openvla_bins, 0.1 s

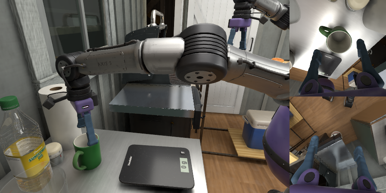R 402 -212 763, 2 92 39, -83 23 -51, 100. L -182 111 541, 3 92 39, -56 -31 77, 100. Camera 436, -2 -92 -39

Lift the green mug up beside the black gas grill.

128 128 128 128 128 128 255 127 135 132 128 128 128 255
